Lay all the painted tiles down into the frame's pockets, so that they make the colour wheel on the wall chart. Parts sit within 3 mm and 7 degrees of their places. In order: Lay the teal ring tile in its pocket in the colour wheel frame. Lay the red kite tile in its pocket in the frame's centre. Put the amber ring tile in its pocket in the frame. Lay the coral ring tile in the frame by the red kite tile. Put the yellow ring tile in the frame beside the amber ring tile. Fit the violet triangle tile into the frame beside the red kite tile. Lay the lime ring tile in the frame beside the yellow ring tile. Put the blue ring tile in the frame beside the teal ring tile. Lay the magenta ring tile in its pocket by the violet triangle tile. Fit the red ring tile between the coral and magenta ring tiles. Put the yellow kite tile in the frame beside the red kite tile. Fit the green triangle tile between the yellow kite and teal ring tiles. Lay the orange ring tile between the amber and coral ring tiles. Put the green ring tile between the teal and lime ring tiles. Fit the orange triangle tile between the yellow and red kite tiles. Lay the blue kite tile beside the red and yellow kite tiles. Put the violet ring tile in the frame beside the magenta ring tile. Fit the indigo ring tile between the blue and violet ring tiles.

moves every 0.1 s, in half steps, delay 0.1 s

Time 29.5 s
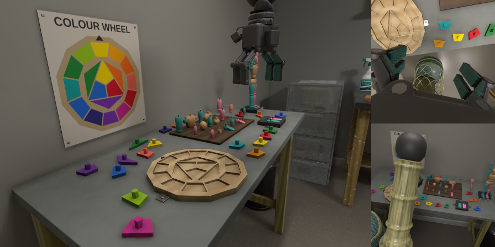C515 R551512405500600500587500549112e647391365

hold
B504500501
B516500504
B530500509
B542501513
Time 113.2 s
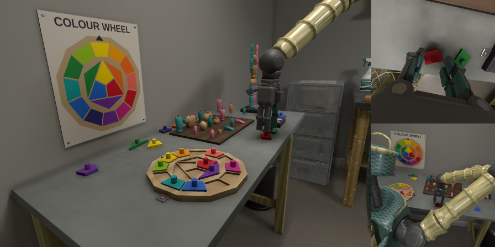C515 R577557451500600500569500573038e673429469

R499522498
R500516500
R500510500
hold
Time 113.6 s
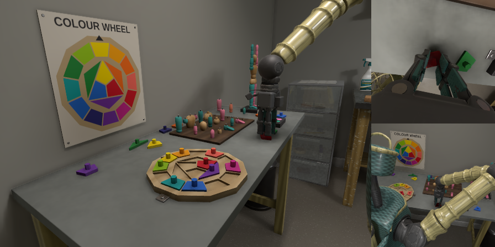C515 R577562451500600500569500573025e670431471

hold
R500500500500502500475
hold
hold
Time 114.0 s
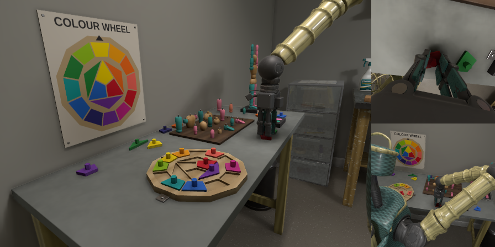C515 R577562451500600500569500572019e670431471

hold
R499496498
R499484498
R499470498500498500500
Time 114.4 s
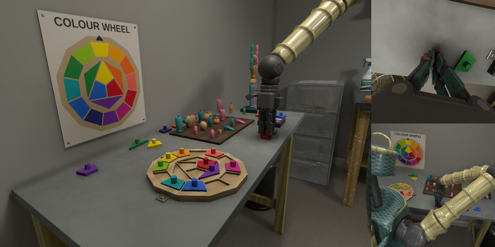C515 R577562451500600500569500572008e670431471

R490458489500494500500e511488490
R476452478500492500500e496486489
R458458461500486498500e469484491
R443468445500480498500
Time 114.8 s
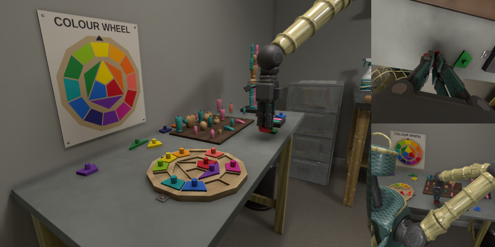C515 R573552447500600500566500576008e672428469

R436484433498476500500
R436496425498472501500e418494491
R437500421500472502500e414500490
R435500419500472502500e413500487
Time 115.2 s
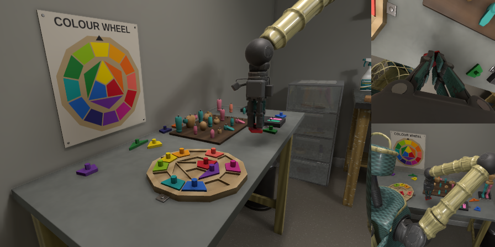C515 R559549432500600500550500587008e655424466

R433500418500472500500e410502482
R430500422500472500500e408506480
R430502424498472501500e412508479
R434500425498472501500e417510478
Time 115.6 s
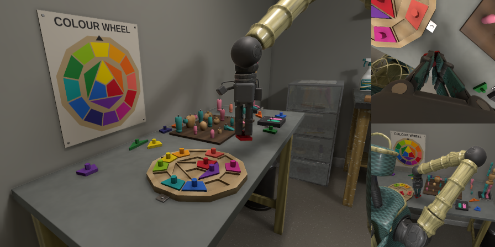C515 R544549414501600501530499595008e634424462

R440500432500474502500e425512480
R449502445500480502500e437512481
R464506461500486502500e454512485
R475514474500490500500
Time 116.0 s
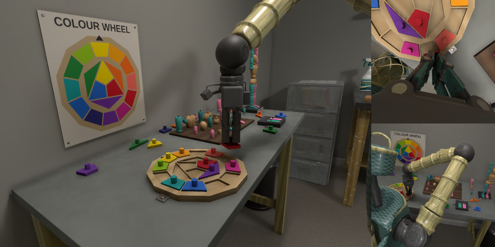C515 R531550400500600500513500599008e617426456

R487520485
R494524492500498502500
R499518498
R500512500
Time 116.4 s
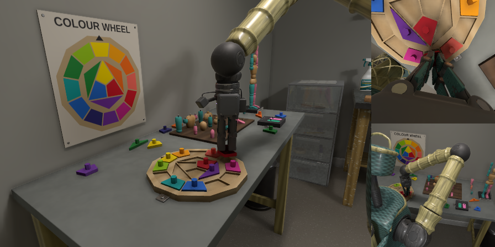C515 R529554397500600500509500600008e611429454

hold
hold
R502500500
hold
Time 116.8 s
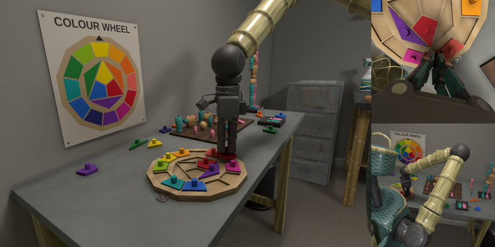C515 R529555397500600500509500600008e610429454

hold
R500506500
R502514500
R500516500
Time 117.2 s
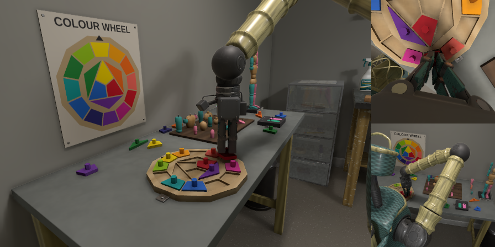C515 R529556397500600500509500600008e610429454

R499514498
R499512498e491510504
R500512500
hold
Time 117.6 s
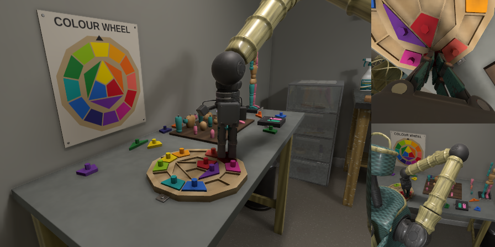C515 R529560397500600500509500600008e608431455

hold
hold
R500502498500500500514
hold
hold
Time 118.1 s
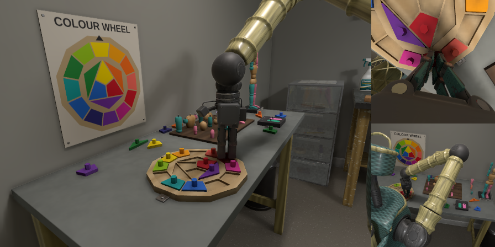C515 R529560397500600500509500600021e608431455

hold
R500490500
R500476500
R493464504500498500500
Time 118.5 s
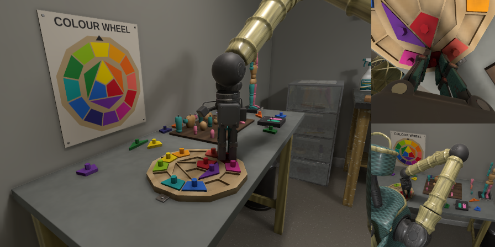C515 R529560397500600500509500600022e608431455

R480458514500494500500e517496506
R462466528500490500528e507512512
R443484540500486500500e492528517
R429496549500482498500e477540517
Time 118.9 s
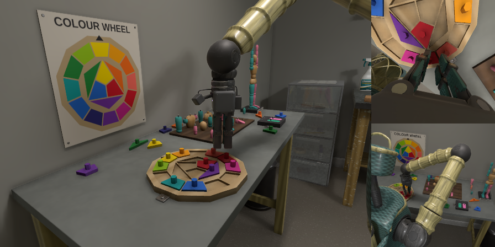C515 R525551400499600500504500600023e611430456

R421502557500478498500e469546517
R415502562500478500500e468546515
R415500564500478502500e467546511
R415500562501478502500e465548508
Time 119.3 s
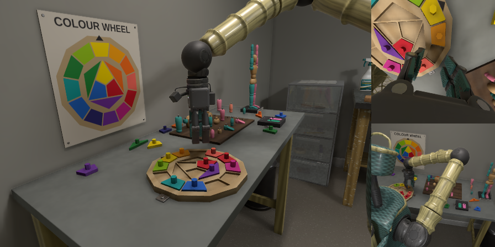C515 R507551413501600500489500599050e605440460

R412500559501478502500e458548502
R412500559502476500500e455548498
R413500562502476500500e454548493
R419502557501480502500e457546492
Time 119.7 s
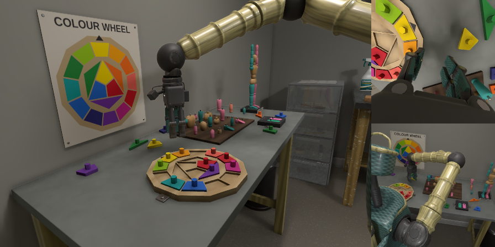C515 R488551426501600499471501596050e596451461

R431500549501482502500e460538488
R446502538501486502500e467532490
R461508526501490502500
R475514517501494502500
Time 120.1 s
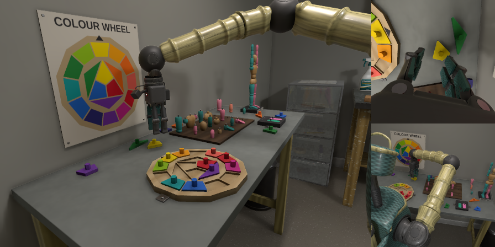C515 R473551437501600499458501591050e587461459

R488520507
R496518501502498500500
R498512500
R500508500
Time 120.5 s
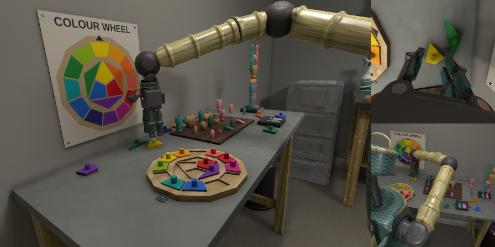C515 R470555440500600500455500589050e584464458

R500504500
R500500500
hold
hold
R500510500500500500475
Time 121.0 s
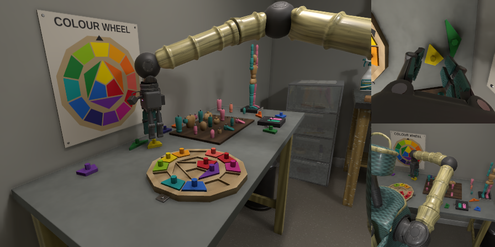C515 R470556440500600500455500589050e584464458

R500518500
R500524500
R500524500e499518506
R500518500
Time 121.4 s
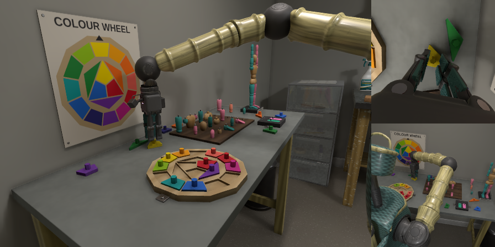C515 R469560440500600500455500589025e583466458

R500510500500500500475
hold
hold
hold
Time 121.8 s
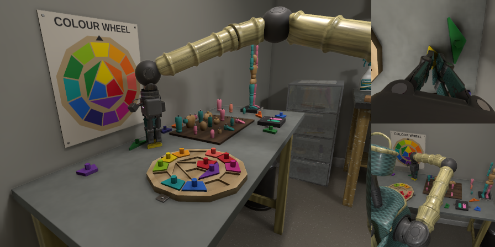C515 R470562439500600500455500589008e583468459

R500498500
R500484500
R502468499
R507456489500510500500
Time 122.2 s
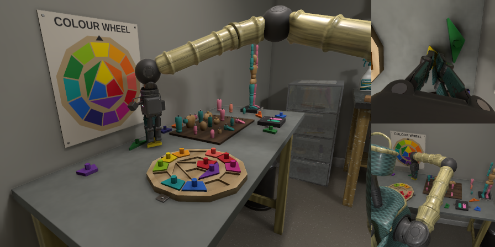C515 R469560440500600500455500589008e583467458

R514454477500522500500
R524458460500534500500e518456494
R533466448500548500500e519452490
R540482438498558500500e516446483
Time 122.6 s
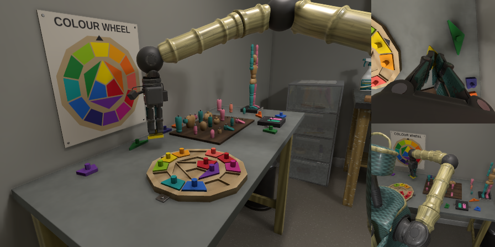C515 R474551433500600500475499597008e586459457

R543494430498564500500e511444478
R544500428499566498500e508444473
R544500428499566498500e506444466
R544500428500568500500e507442463
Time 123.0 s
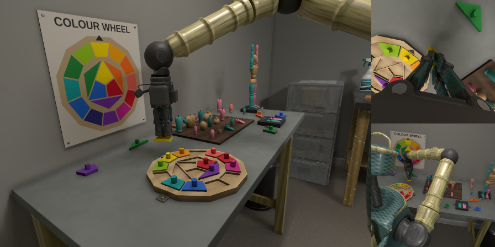C515 R483549418500600500523500597008e589446452

R546498429500568500500e506442458
R546498429498566500500
R543500430498564500500
R538500437499558498500e498448446
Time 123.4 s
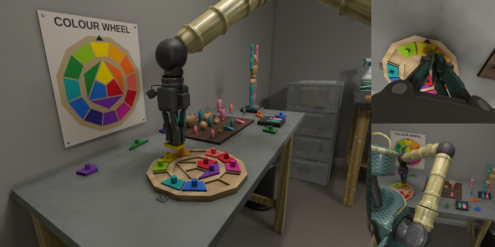C515 R493549402499600500568500573008e590432442

R531500448499550498500e499460454
R523506464500536500500e498474465
R516514477500524500500
R510520486498514500500
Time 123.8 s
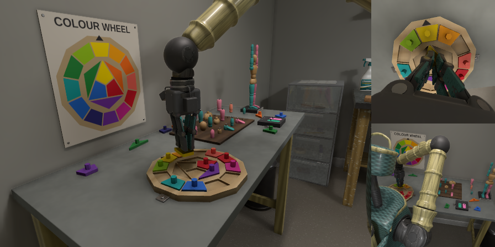C515 R499550392500600500589500546008e590423431

R504524493
R500520498
R500512500
hold
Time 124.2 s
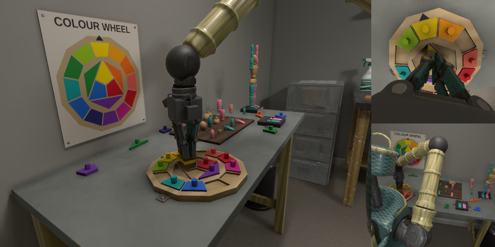C515 R500555391500600499590500543008e588423430

hold
R500500500
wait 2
R500506500
R500514500
R500516500
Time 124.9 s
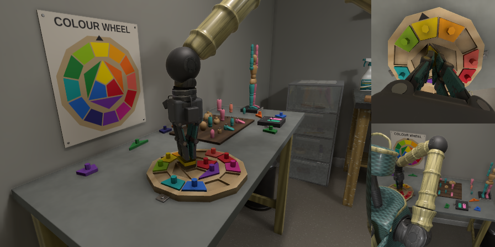C515 R500556391500600499590500543008e587424429

R500516500
R500514500
R500510500e495506503
R500506500e497504503
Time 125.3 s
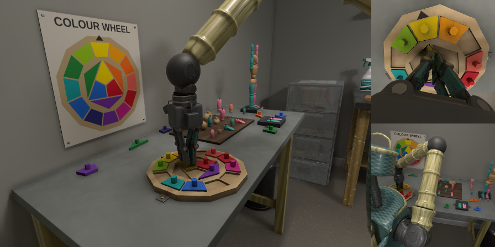C515 R500560391500600499590500543008e586425429

Re498502501
hold
hold
R500504500500502500514
hold
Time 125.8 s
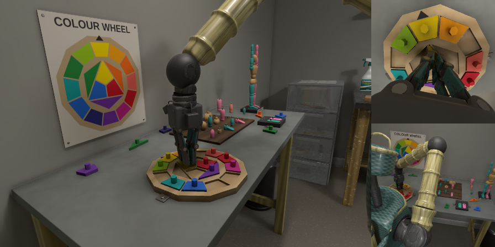C515 R500560391500600499590500543008e585425429

hold
hold
R500496498
R500482498
